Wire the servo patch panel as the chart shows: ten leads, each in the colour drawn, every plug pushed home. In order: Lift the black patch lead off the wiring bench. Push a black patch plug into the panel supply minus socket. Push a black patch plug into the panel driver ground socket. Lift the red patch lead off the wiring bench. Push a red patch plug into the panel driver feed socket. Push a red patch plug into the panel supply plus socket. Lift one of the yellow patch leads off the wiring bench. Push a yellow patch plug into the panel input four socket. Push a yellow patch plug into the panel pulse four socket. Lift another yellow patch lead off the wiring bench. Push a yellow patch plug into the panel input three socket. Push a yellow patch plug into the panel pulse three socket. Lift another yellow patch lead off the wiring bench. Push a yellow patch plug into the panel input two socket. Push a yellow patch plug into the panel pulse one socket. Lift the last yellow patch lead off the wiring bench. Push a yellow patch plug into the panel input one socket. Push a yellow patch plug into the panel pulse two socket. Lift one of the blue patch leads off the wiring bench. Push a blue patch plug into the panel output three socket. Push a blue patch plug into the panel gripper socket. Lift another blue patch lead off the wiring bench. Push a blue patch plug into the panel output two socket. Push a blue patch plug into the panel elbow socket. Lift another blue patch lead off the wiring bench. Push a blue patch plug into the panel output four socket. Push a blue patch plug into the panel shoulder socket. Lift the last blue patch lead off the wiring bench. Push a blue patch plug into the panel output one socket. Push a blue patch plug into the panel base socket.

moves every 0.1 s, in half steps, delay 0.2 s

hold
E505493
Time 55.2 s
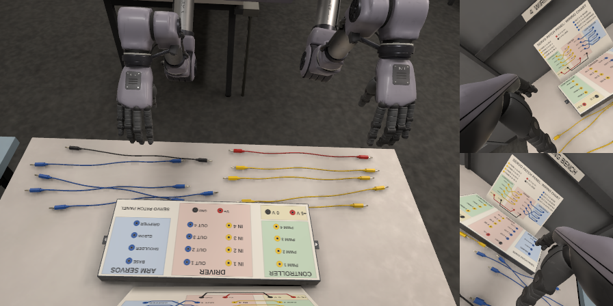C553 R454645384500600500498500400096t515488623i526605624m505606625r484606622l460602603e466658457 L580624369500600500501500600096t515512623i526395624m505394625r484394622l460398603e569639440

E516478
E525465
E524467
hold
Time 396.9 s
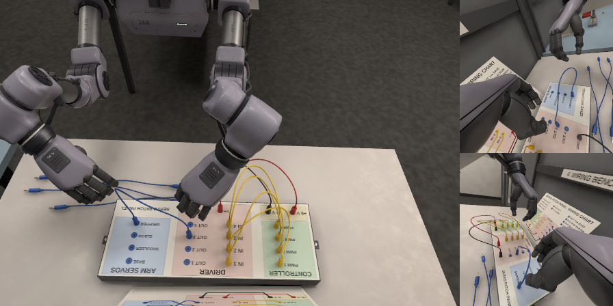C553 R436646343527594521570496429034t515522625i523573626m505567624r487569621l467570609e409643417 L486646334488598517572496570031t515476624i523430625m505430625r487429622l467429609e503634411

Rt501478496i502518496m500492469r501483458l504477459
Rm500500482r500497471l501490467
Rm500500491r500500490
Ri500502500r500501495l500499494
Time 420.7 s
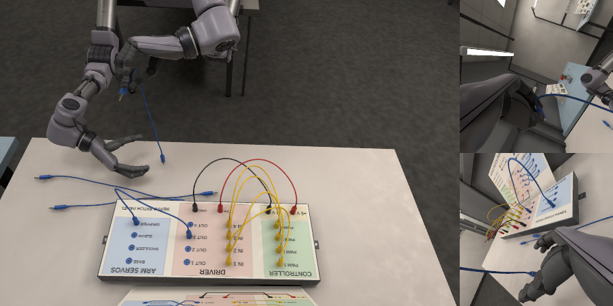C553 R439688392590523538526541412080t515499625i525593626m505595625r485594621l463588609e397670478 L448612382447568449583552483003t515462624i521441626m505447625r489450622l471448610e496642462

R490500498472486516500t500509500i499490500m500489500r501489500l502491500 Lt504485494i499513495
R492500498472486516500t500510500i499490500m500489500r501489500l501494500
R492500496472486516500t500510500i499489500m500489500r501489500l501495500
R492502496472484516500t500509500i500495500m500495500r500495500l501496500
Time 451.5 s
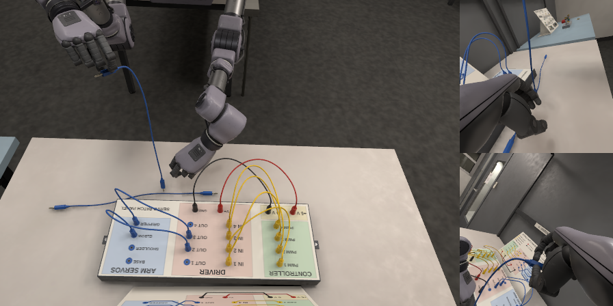C553 R439608383535585460549447431000t515535608i522555610m505545563r488543556l472540551e417640470 L471695385479596520575503566031t515476625i523430625m505430625r489460566l473462559e502647470

hold
hold
hold
hold
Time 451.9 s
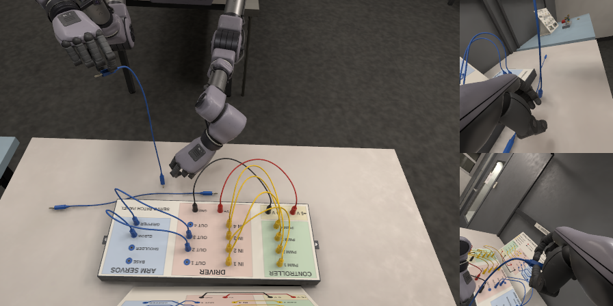C553 R439608383535585460549447431000t515535608i522555610m505545563r488543556l472540551e417640470 L471695385479596520575503566031t515476625i523430625m505430625r489460566l473462559e502647470

hold
hold
L498504496498500500500
L494508492494498502500
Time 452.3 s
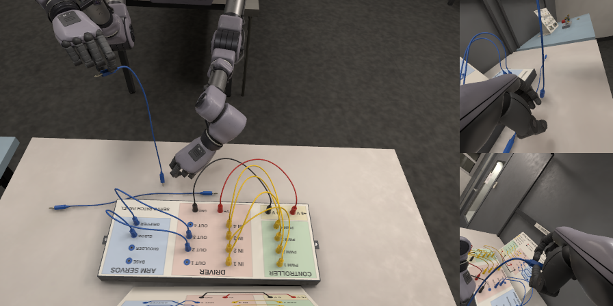C553 R439608383535585460549447431000t515535608i522555610m505545563r488543556l472540551e417640470 L471695385479596520575503566031t515476625i523430625m505430625r489460566l473462559e502647470

L488514484490496506500
L482520478486496508500
L478518474484494508500
L474512472482492508500
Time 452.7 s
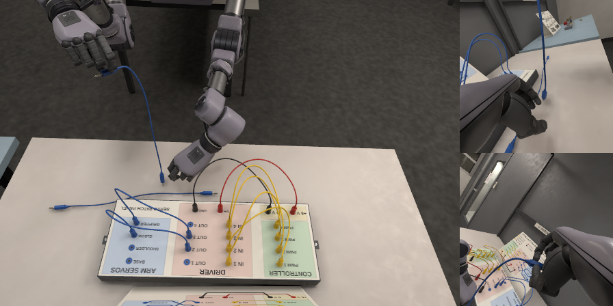C553 R439608383535585460549447431000t515535608i522555610m505545563r488543556l472540551e417640470 L469697383476596515574509567031t515476625i523430625m505430625r489460566l473462559e502647470

L466506476484494508500
L460502484486496506500
L462500496
L466502512496500502500
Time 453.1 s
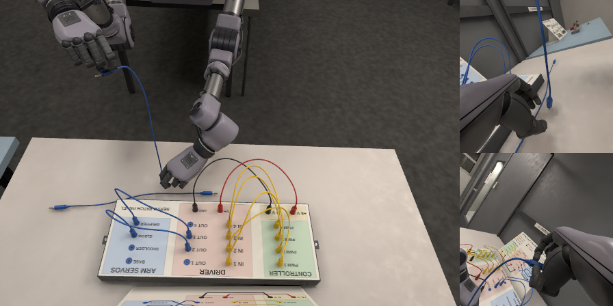C553 R439608383535585460549447431000t515535608i522555610m505545563r488543556l472540551e417640470 L463699377469595502570521568031t515476625i523430625m505430625r489460566l473462559e500646470

L478504516
L490504514
L498500506
hold
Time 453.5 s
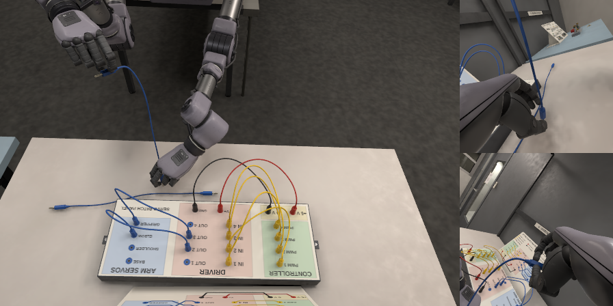C553 R439608383535585460549447431000t515535608i522555610m505545563r488543556l472540551e417640470 L456700379468595499569524568031t515476625i523430625m505430625r489460566l473462559e496653473

L500500500502500500500
hold
hold
L498500502t500498499i500501500m500501500
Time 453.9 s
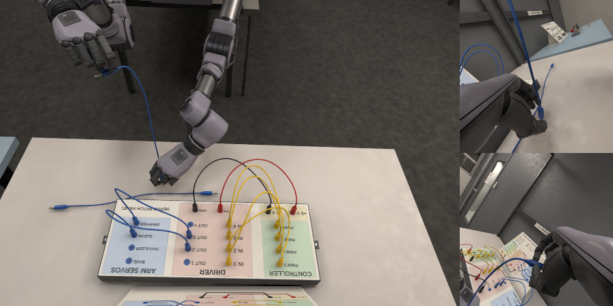C553 R439608383535585460549447431000t515535608i522555610m505545563r488543556l472540551e417640470 L456700380468595500569523568031t515476625i523430625m505430625r489460566l473462559e496654474

Rt504517492 L496500504t500495499
Rt504516492i499483487 L496502504t501488497i500504499m500504499r500500498l500500499
Rt503516492 Lt500498500i500502500m500502500r500500501l500500501
Rt503515492i499484488 Lt500499501i500503501m500504501r500500501
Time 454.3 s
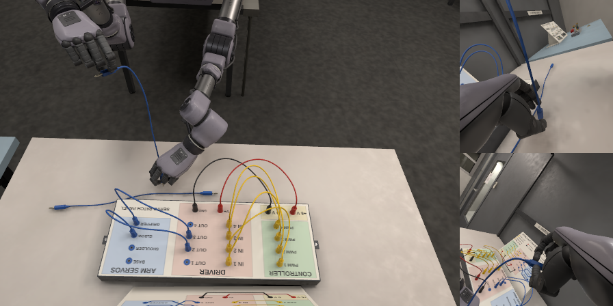C553 R439608383535585460549447431000t515535609i522555610m505545563r488543556l472540551e417640470 L456700380468595500569523568027t515473624i522431625m505431625r489460566l473462559e495655475

Lt499501502i500502501m500503501r500500501l500500501
Lt500498501i500504500m500505500
Rt503515493 Lt500496500i499506500m500506500
Lt500495500i499506500m500505500
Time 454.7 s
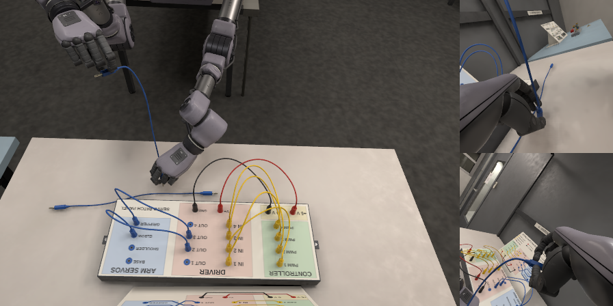C553 R439608383535585460549447431000t515535609i522555610m505545563r488543556l472540551e417640470 L456700380468595500569523568020t515470625i522435626m505435625r489460566l473462560e495655475

Lt500495500i499506500m500505500
Lt500495500i499506500m500505500
Lt500500499i500501500m500505500
Lt500497499i500503499m500501499
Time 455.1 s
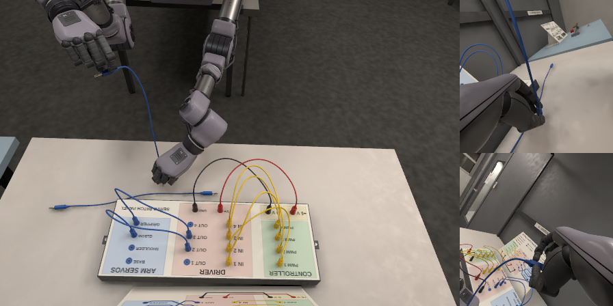C553 R439608383535585460549447431000t515535609i522555610m505545563r488543556l472540551e417640470 L456700380468595500569523568009t515466625i522441626m505442625r489460566l473462560e495655475

Lt501486496i499507497m500504497r500500498l500500499
Lt502478493i499511496m500507496r500500497l500500497
Lm500508496r500500497
Li499511496r500500497l500500497
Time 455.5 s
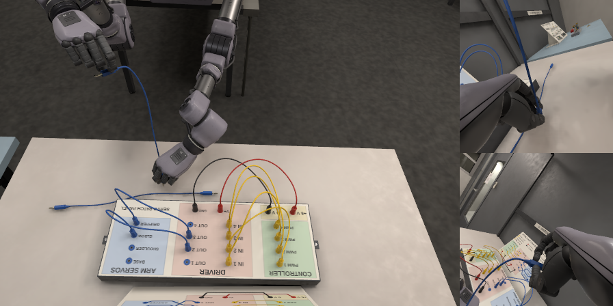C553 R439608383535585460549447431000t515535609i522555610m505545563r488543556l472540551e417640470 L456700380468595500569523568006t515464625i521442626m505444625r489460565l473462559e495655475

Lt503481493m500509496r500500497l500500498
Li499512496r500500497l500500498
Lt503480492r500500497l500500498
R500502500 L502498500m500510495r500499497l500500498
R496508500504500498500 L510490500498500500500t503479492i499513495r500499497l500499498
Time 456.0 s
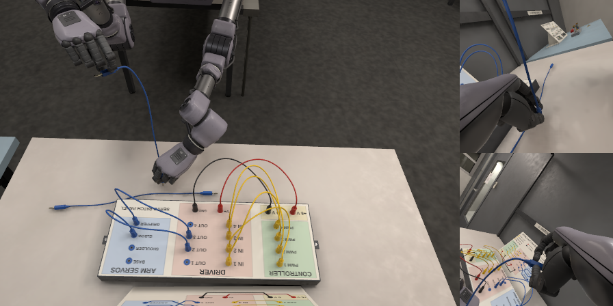C553 R439608383535585460549447431000t515535609i522555610m505545563r488543556l472540551e417640470 L456700380468595500569523568005t514463624i521442626m505443625r489460560l473462555e495655475

R490520502508500496500 L520478498496500502500m500511495l500499498
R480536502514502492500 L536458500492502504500r500499498l500499498
R472552504522504488500 L552436501488504506500t504478491i499514494
R470560506526504486500 L558424507486506506500t504477490i499515494m500512494r500499499l500499499
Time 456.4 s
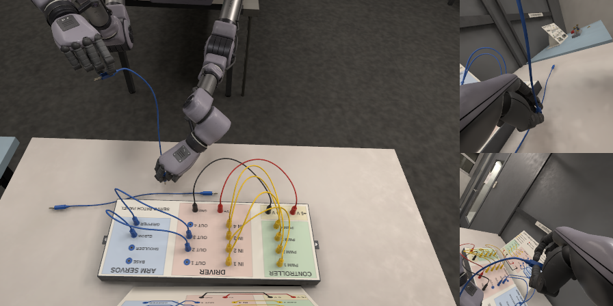C553 R438611383537586463548449429000t515535609i522555610m505545563r488543556l472540551e416641470 L459696380467594498569526567005t514463624i521442626m505443625r488459557l473461553e496657476

R470562508528504484500 L560416515486508504500t504475489r500499499
R470566510530504484500 L556410525484512502500l500499499
R472566512532504484500 L552410533482514500500t504476490
R476564514532506482500 L544414539482514498500m500512493
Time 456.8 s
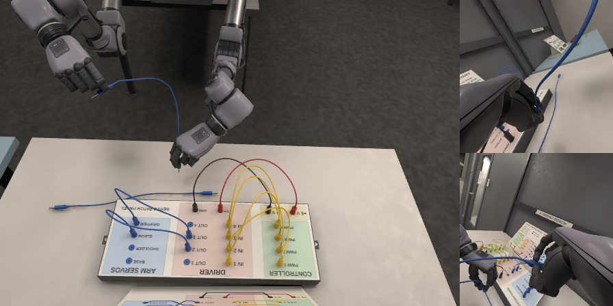C553 R432624385546587479540459418000t515535609i522555610m505545563r488543556l472540551e409648472 L471678382464593489571535561004t515462624i521442626m505444625r488457556l472460551e504662477

R478566516532506482500 L541416546482516496500
R484562518532506480500 L531424550482516494500
R490558518532504480500 L523432546484516494500
R498554520530504480500 L510452536490514498500
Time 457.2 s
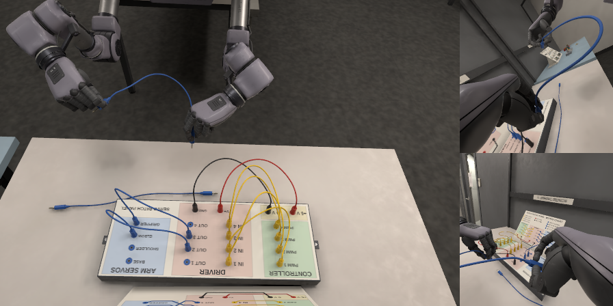C553 R427639389557582498532475408000t515535609i522555610m505545563r488543556l472540551e402655475 L481660391464591479578541547004t515463624i521442626m505444625r488457555l472460551e511666479

R508552520530504480500 L500464526492512500500
R518550518530502478500 L490468512492512502500
R524552512530502478500 L482462498490512504500
R528558506530504480500 L474450486486514502500
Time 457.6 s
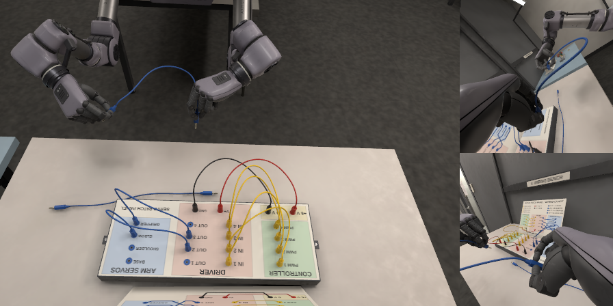C553 R428650394570570513526493404000t515535609i522555610m505545563r488543556l472540551e398662479 L483649398464589474583544535004t515463624i521442626m505444625r488457555l472460551e515666479

R532560504530504480500 L470440480482516502500
R534564502532504480500 L466430476478516502500
R536568502532504482500 L460424474474516502500
R540572502532504482500 L454418473474514502500
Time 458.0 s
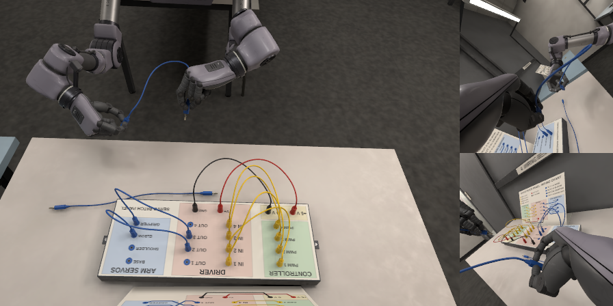C553 R435662396581553526524511404000t515535609i522555610m505545563r488543556l472540551e399667482 L477638394459585468585549521004t515463624i521442626m505444625r488457555l472460551e513660475

R544570504532504482500 L448418473474514502500
R546566503530506484500 L442418473474514502500
R550566505528506486500 L438420473476514502500
R548558507524504488500 L438430477478512502500
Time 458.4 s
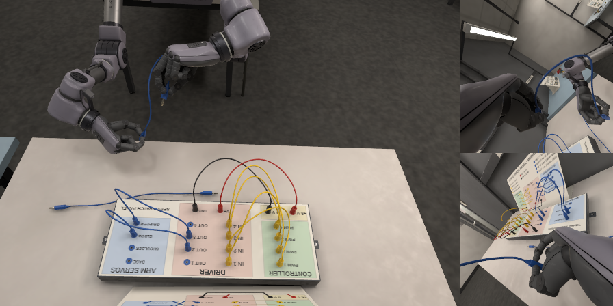C553 R443675397587535534524529407000t515535609i522555610m505545563r488543556l472540551e403669484 L467622389454578458585552503004t515463624i521442626m505444625r488457555l472460551e508646469

R546550507522504490500 L440440481482510504500
R536536508516504492500 L452458487486506502500
R524522506508502496500t503511495i499488492 L470476492492502500500
R510510504504500498500t501504498i500496497 L486490496
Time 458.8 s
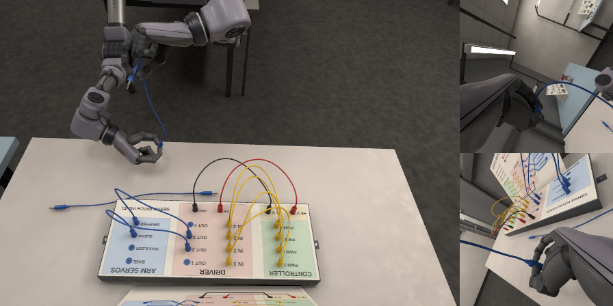C553 R455689399592518536525545414000t515535609i522555610m505545563r488543556l472540551e408670485 L452604383447569451584553485004t515463624i521442626m505444625r488457555l472460551e501631465

R502502500t500499500i500501500 L496496500498500502500
L500500500
Rt500499500i500501500
Rt500499500i500501500
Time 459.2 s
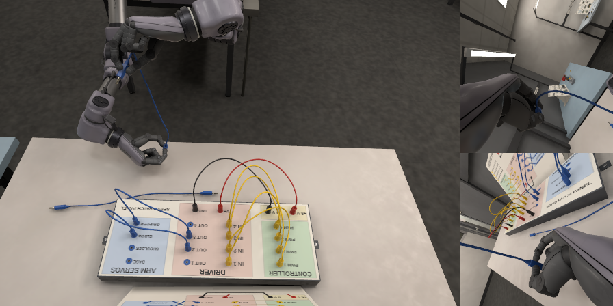C553 R457690399592515536526547415001t515534609i522556610m505545563r488543556l472540551e409671485 L449602382447568449583553483004t515463624i521442626m505444625r488457555l472460551e499627465

Rt500496500i500503500
Rt500493500i501509500m500499503r500499503l500499502
Rt501495500i501507500m500499506r500499505l500499504
Rt500499500m500500507r500499505l500499505
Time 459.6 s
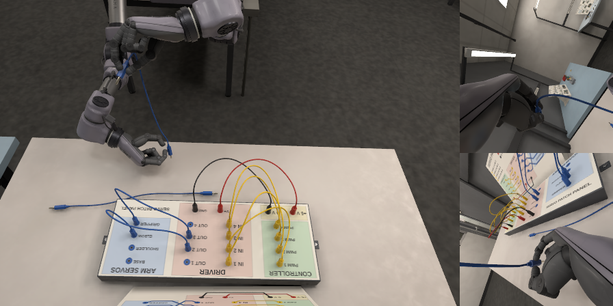C553 R457690399592515536526547415005t515531609i522558610m505545563r488543556l472540551e409671485 L449602382447568449583553483004t515463624i521442626m505444625r488457555l472460551e499627465

Rm500500506r500499505l500499505
R496500498i500500499m500500505r500499504l500499504
R488498494m500500504r500498504l500499503
R476496490l500499502 L500502500
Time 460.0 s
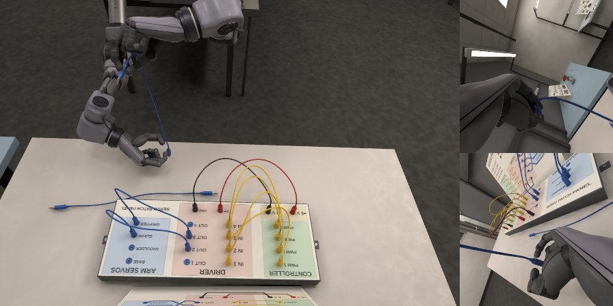C553 R457690399592515536526547415011t515528609i522564610m505544571r489541563l473539557e409671485 L449602382447568449583553483004t515463624i521442626m505444625r488457555l472460551e499628465

R466494486
R460494484 L500504500
R460494484 L500508500
R464494484 L500514500
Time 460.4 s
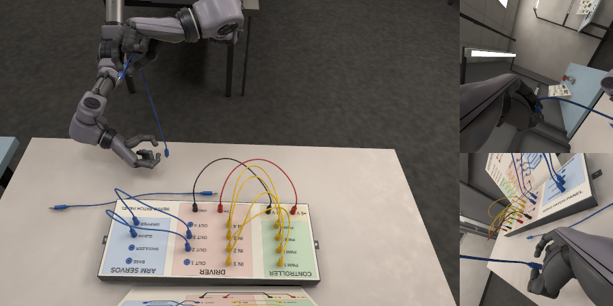C553 R452690397592515536526547415010t515529609i522564609m505544574r489540566l473537559e406668483 L449603382447568449583553483004t515463624i521442626m505444625r488457555l472460551e499628465

R472494488 L500518500
R478496492 L500524500
R482496494 L500528500
R486498494 L500526500
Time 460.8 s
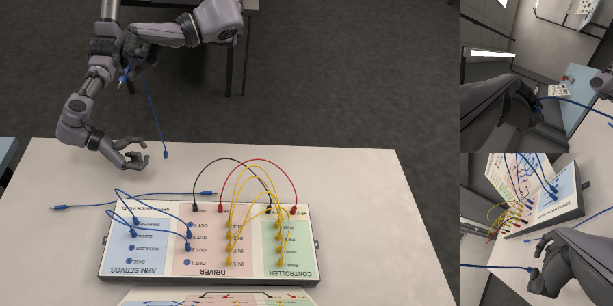C553 R444688394592515536526547415010t515529609i522564609m505544574r489540566l473537559e401663479 L449606382447568449583553483004t515463624i521442626m505444625r488457555l472460551e499630466

R490498494 L500524500
L500516500
R498500500 L500510500t505477490i499516493m500513493
L500504500
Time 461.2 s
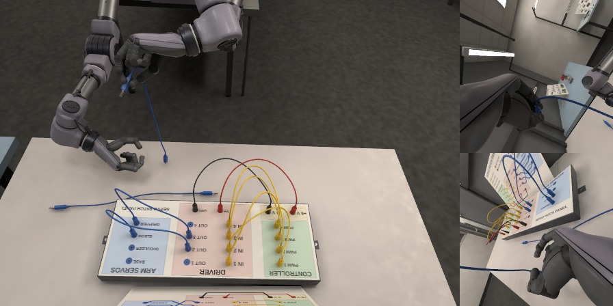C553 R441688393592515536526547415010t515529609i522564609m505544574r489540566l473537559e399660478 L449611382447568449583553483004t515463624i521442626m505444625r488457555l472460551e499634467

hold
hold
hold
Ri500501502m500499501 Lt504480492i499513495m500510495
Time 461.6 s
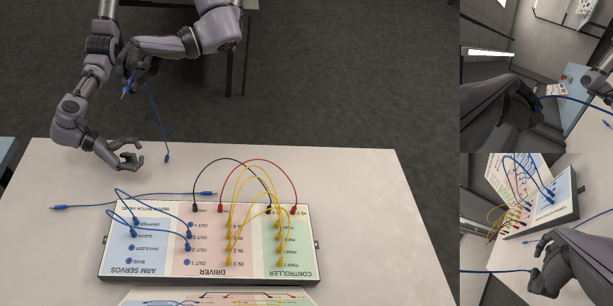C553 R441688393592515536526547415010t515529609i522564609m505544574r489540566l473537559e399660478 L449612382447568449583553483004t515463624i521443625m505444625r488457555l472460551e499635467

Rt500494507i501509511m500500511r500499505l500500502
Rt500479515i502525516m500511532r500502526l501497514
Rt500466514i503534512m500540547r499528551l499510539
Rt501470507i503529503m500559537r496556549l492543546
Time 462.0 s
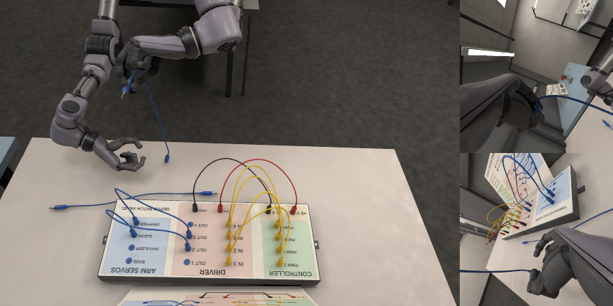C553 R441688393592515536526547415016t515525613i523570617m505543581r489539569l473537561e399660478 L449612382447568449583553483005t516463624i521443626m505444625r488457555l472460551e499635467

Rt500479499i501513499m500550517r496556528l487563528
Ri501506499m500523502r497536505l490549506
Rm500509500r498516498l495525494
Rm500504500r499510498l498509496
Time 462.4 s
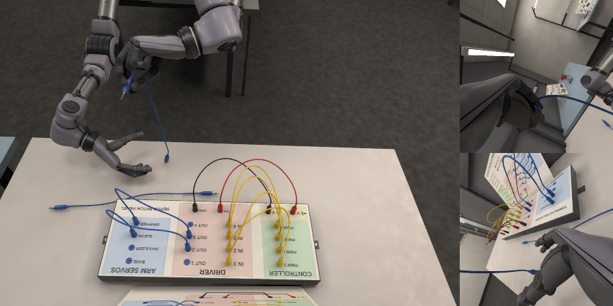C553 R441688393592515536526547415096t515491624i526603625m505601626r485593624l464586609e399660478 L449612382447568449583553483005t516463624i521443626m505444625r488457555l472460551e499635467

Lt502483495i499512496m500509496
hold
Lt502483494
hold
